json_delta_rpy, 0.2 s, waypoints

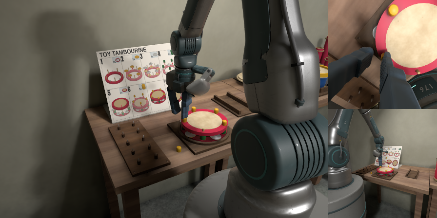R 445 20 82, 1 0 -100, -80 -61 -1, 19. Camera -230 273 491, 85 -23 -48, -27 -96 -1

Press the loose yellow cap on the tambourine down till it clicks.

{"arm": {"position": {"x": -2.3, "y": -0.3, "z": -17.6}, "rotation": {"roll": 0.2, "pitch": 0.3, "yaw": 0.1}}}
